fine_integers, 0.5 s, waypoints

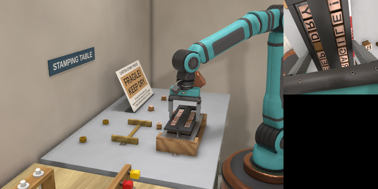R 562 302 90, 0 0 -100, 95 -32 0, 96. Camera 715 1428 527, 1 -96 -29, -100 -1 -1
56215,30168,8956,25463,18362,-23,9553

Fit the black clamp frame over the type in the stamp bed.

56123,30198,8320,25462,18360,-10,8700
